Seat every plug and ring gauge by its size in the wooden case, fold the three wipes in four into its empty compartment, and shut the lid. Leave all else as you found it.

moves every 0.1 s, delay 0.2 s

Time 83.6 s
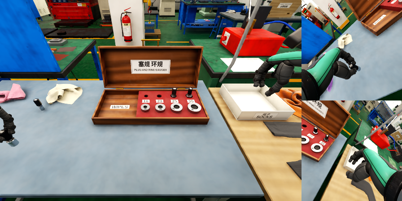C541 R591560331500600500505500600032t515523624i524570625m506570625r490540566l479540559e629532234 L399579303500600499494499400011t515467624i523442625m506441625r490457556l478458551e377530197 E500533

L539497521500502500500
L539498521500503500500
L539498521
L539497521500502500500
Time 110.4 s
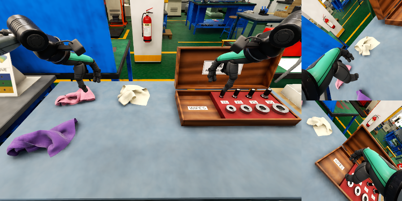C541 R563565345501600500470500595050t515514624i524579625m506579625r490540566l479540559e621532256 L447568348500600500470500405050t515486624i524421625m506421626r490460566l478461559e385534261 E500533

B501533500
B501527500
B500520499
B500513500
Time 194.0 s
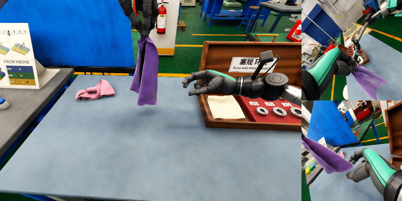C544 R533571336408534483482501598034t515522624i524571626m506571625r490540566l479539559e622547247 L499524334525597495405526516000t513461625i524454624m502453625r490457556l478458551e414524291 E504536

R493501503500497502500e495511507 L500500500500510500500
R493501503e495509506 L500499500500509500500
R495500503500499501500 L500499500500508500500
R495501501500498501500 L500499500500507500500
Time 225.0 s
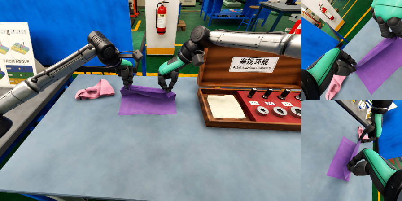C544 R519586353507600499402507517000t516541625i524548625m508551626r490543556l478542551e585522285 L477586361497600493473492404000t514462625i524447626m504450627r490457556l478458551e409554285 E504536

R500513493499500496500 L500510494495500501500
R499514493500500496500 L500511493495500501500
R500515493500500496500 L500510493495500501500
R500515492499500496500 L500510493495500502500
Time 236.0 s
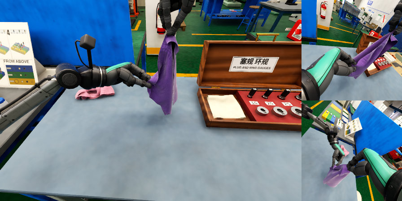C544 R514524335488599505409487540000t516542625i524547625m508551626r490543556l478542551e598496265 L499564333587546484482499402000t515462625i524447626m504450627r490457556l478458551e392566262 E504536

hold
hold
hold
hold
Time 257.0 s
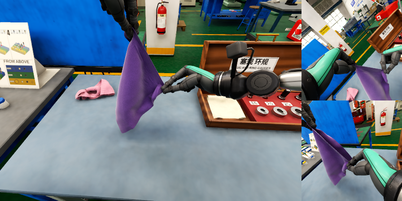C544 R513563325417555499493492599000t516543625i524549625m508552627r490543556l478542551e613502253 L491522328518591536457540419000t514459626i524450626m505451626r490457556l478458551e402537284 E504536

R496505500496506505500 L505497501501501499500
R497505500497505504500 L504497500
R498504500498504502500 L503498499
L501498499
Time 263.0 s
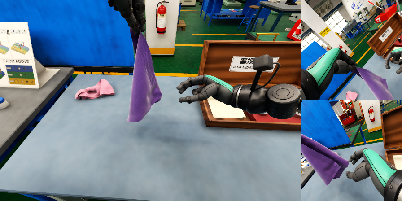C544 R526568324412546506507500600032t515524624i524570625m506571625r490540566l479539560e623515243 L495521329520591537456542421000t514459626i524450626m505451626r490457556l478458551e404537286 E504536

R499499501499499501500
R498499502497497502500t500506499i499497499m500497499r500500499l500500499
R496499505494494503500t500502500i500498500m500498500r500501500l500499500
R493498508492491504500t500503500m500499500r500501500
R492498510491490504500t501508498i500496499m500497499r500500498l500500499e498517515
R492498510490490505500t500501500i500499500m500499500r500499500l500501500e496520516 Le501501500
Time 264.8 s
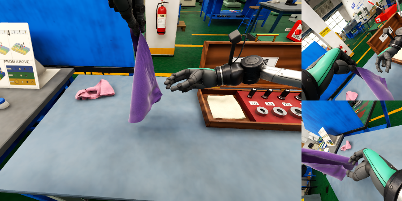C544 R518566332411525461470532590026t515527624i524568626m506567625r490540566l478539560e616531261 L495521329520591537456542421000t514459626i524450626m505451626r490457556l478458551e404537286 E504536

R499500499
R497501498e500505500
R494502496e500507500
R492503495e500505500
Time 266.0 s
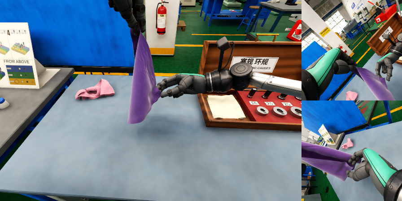C544 R510569328411525461470532590026t515527624i524568626m506567625r490540566l478539560e615536262 L495521329520591537456542421000t514459626i524450626m505451626r490457556l478458551e404537286 E504536

R498500499
hold
hold
hold
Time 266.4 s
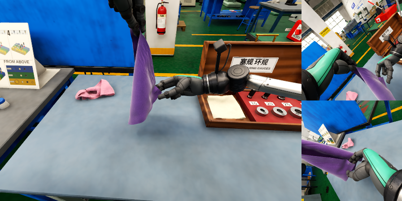C544 R508570327411525461470532590026t515527624i524568626m506567625r490540566l478539560e615537262 L495521329520591537456542421000t514459626i524450626m505451626r490457556l478458551e404537286 E504536

hold
hold
hold
hold
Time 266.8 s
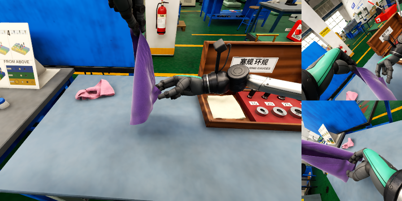C544 R508570327411525461470532590026t515527624i524568626m506567625r490540566l478539560e615537262 L495521329520591537456542421000t514459626i524450626m505451626r490457556l478458551e404537286 E504536

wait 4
Rt500501500i500499500
Rt500505500i500494500m500495500
hold
Rt500505500i500494500m500495500
Rt500504500i500494500m500495500
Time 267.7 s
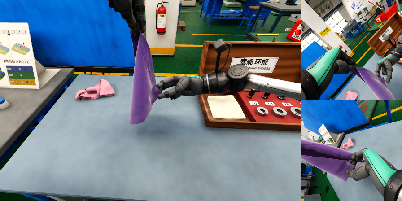C544 R508570327411525461470532590020t515529624i524564626m506565625r490540566l478539560e615537262 L495521329520591537456542421000t514459626i524450626m505451626r490457556l478458551e404537286 E504536

Rt500504500i500494500m500495500
Rt500504500i500494500m500495500
Rt500504500i500493500m500495500
Rt500504500i500493499m500495500
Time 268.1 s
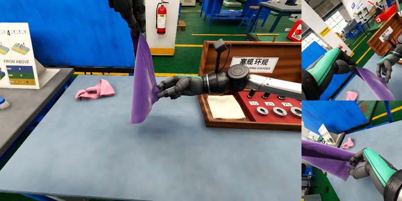C544 R508570327411525461470532590008t515535624i524557626m506558625r490540566l478539560e615537262 L495521329520591537456542421000t514459626i524450626m505451626r490457556l478458551e404537286 E504536

Rt500504500i500492498m500495500
Rt500504500m500495500
Rt500505500m500494500
Rt500507499
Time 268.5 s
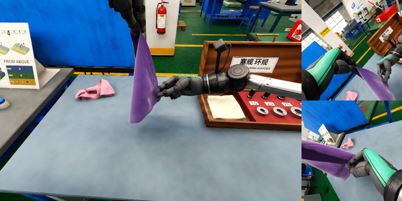C544 R508570327411525461470532590000t515538625i525549625m506552626r490540566l478539560e615537262 L495521329520591537456542421000t514459626i524450626m505451626r490457556l478458551e404537286 E504536

Rt500508499
Rt501508498i498496499m500496498
Rt502515495i497493498m499492496r500500498l501500498
Rt502521492i496490496m499489494r500500497
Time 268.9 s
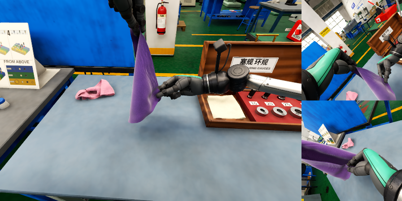C544 R508570327411525461470532590000t514539626i525549625m506550627r490540566l478539560e615537262 L495521329520591537456542421000t514459626i524450626m505451626r490457556l478458551e404537286 E504536

Ri496490496r500500497l501500497
Rt502521492m498489494r500500497
Rr500500497l501500497
Rr500500497
Rr500500497l500500498
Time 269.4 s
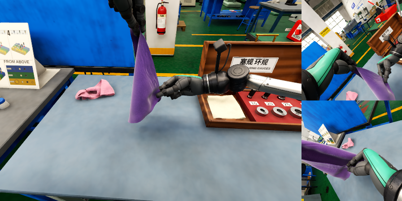C544 R508570327411525461470532590000t515540626i525548625m508549627r490540562l479539557e615537262 L495521329520591537456542421000t514459626i524450626m505451626r490457556l478458551e404537286 E504536

Rr500500497l500500498
R501499499501500499500l500500498
R502498499502500498500r499501498l500501498e502501498 L498500500
R503498498503500496500e503501496 L496500499
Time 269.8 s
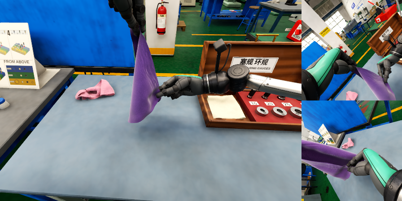C544 R508570327411525461470532590000t515540626i524548625m508549627r491540559l479539554e615537262 L495521329520591537456542421000t514459626i524450626m505451626r490457556l478458551e404537286 E504536

R504497498503500495500r500501499l500501499 L495500499499500500500
R505495498505500494500r500502499l500501499 L494499498499499500500
R506495497506500493500 L492501498499499501500
R507494497506500492500l500501499 L492501498499499501500
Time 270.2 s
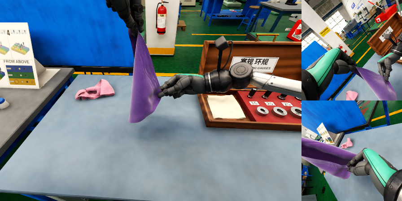C544 R510569327413531462471530591000t515540626i524548625m508549627r490541557l479540552e616536261 L493521328520591537456542420000t514459626i524450626m505451626r490457556l478458551e403537285 E504536

R507493497506500491500r500501499 L492501498
R507492496507500490500 L491502498499499501500
R508492496508500489500 L490502498498499501500
R508491496509501489500 L490503498498499501500
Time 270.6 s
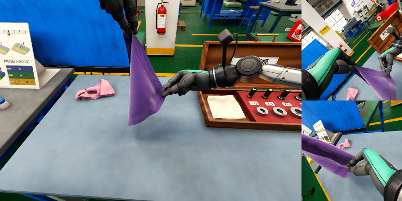C544 R513567326417544466474525593000t515540626i524548625m508549627r490542556l478542551e617530259 L490522328519591536457540419000t514459626i524450626m505451626r490457556l478458551e401537283 E504536

R508489496509501489500 L490504498498499501500
R508488495509500488500 L490505497498499501500
R508488495509500487500 L490505497498498501500
R507488495509500487500 L490505498
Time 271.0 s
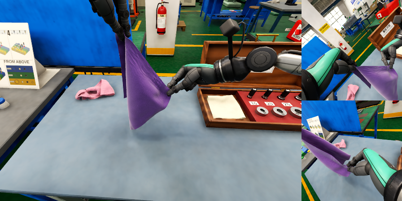C544 R516563324425561473479516596000t515540626i524548625m508549627r490543555l478542550e619523255 L485523327517593533458538417000t514459626i524450626m505451626r490457556l478458551e398538281 E504536

R506487495509500487500 L490506497499499500500
R506486495510500487500 L491507497498499501500
R505486495510500487500 L492507497498499501500
R505486495509500488500 L492507497498498501500
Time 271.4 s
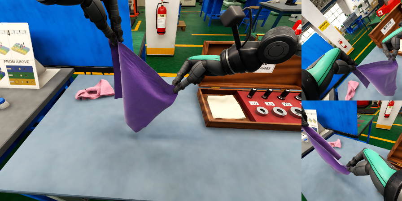C544 R520559323439577483481507598000t515540625i524548625m508549626r490543555l478542550e619518252 L481526326516593532459536416000t514459626i524450626m505451626r490457556l478458551e394539277 E504536

R504485495509500488500e497485496 L492508497498498501500
R503485496509500488500 L493508498498499501500
R502486495509500488500 L494508497498499501500
R502487496509500488500 L495509497
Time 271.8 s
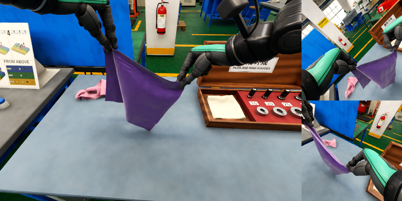C544 R523553321454589495482496598000t515540625i524548625m508549626r490543555l478542550e619512250 L477530325514595529461532414000t514459626i524450626m505451626r490457556l478458551e391540274 E504536

R502487496509500488500 L496509498498499501500
R501487496508500489500 L497508498
R500488496507501490500 L497507497499499501500
R500489496507501491500 L497507497499499501500
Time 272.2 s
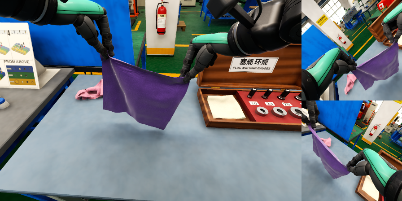C544 R525547320471595508480486597000t515540625i524548625m508549626r490543555l478542550e617507249 L475533324512595527462530413000t514459626i524450626m505451626r490457556l478458551e389541272 E504536

R500489496506500492500 L498507498498499501500
R500491497505500493500 L499506498
R500492498505500493500 L499505498499499500500
R499493498504500494500 L499504499
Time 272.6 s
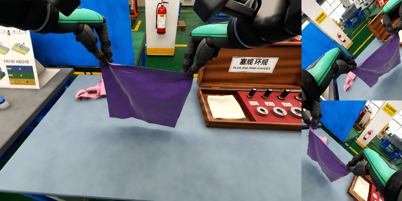C544 R525542319484597518479479595000t515540625i524548625m508549626r490543555l478542550e615503249 L474537322511596525463527411000t514459626i524450626m505451626r490457556l478458551e388541270 E504536

R499494498503500496500 L499503499
R499496499503500497500
hold
L500500500
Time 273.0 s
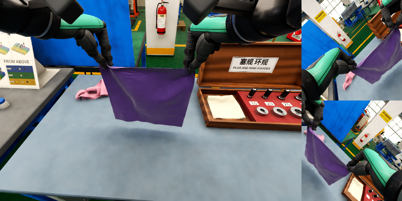C544 R525539318492597524477475594000t515540625i524548625m508549626r490543555l478542550e614500249 L474539322510596524463527411000t514459626i524450626m505451626r490457556l478458551e388542269 E504536

hold
hold
hold
hold
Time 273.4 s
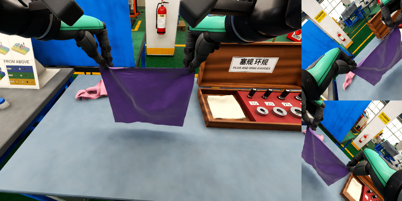C544 R525539318494596526476474594000t515540625i524548625m508549626r490543555l478542550e613499250 L473539322510596524463527411000t514459626i524450626m505451626r490457556l478458551e387542269 E504536

hold
R501502500e499498498 L500501501
R501504502 L500504502
R502508505 L499509504
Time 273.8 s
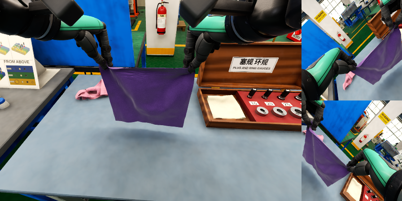C544 R525539318494596525476474594000t515540625i524548625m508549626r490543555l478542550e613499250 L473539322510596524463527411000t514459626i524450626m505451626r490457556l478458551e387542269 E504536

R502511509 L498512508
R503514513 L499515512
R503516517 L499516517
R503516521 L500516520
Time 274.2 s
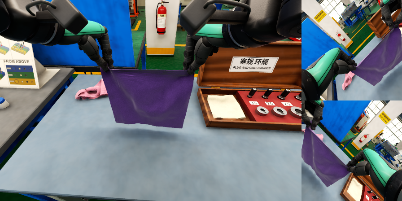C544 R526542320494597525476474594000t515540625i524548625m508549626r490543555l478542550e613499250 L473542324510596524463526411000t514459626i524450626m505451626r490457556l478458551e387543268 E504536

R502515523 L500515522
R503516523e494503511 L501516523
R503517523500500500500 L500517523
R502517522 L500517522
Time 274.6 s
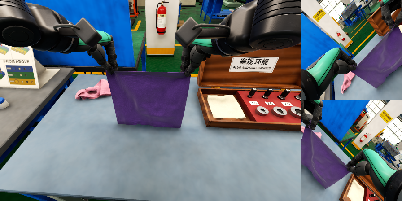C544 R526549328494597525476474594000t515540625i524548625m508549626r490543555l478542550e612502255 L474549332511596524463526411000t514459626i524450626m505451626r490457556l478458551e388546268 E504536

R502518522 L500518522e505505504
R503518522 L500518522e505505504
R503518522 L500518521e506507504
R503518521 L500519521e506508504
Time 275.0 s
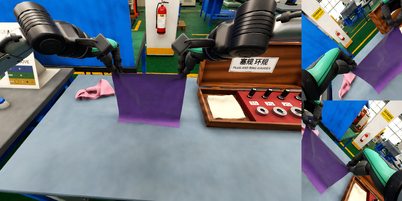C544 R527557338494597525476474594000t515540625i524548625m508549626r490543555l478542550e609504260 L474557341510596524463526411000t514459626i524450626m505451626r490457556l478458551e390549270 E504536

R502518521 L500519521e507507505
R502518522 L500518521
R503517522 L500516522
R503514522e491505511 L501514522
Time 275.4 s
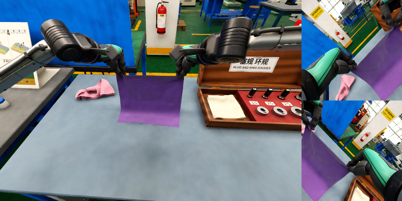C544 R527565347494597525476475594000t515540625i524548625m508549626r490543555l478542550e606507265 L475565350510597524463526411000t514459626i524450626m505451626r490457556l478458551e393553272 E504536

R503511522e492503509 L500511522
R503507522e491505510 L500508522
R503506522e490504510 L500506522
R502504522 L500504522
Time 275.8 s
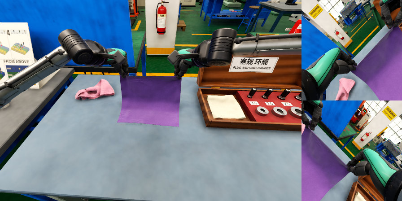C544 R528571357494597525476474594000t515540625i524548625m508549626r490543555l478542550e602510270 L475571360511596524463526411000t514459626i524450626m505451626r490457556l478458551e397555275 E504536

R502504522 L500503522
R503503520 L500502520
R503502517 L500502517
R502501512 L500501512
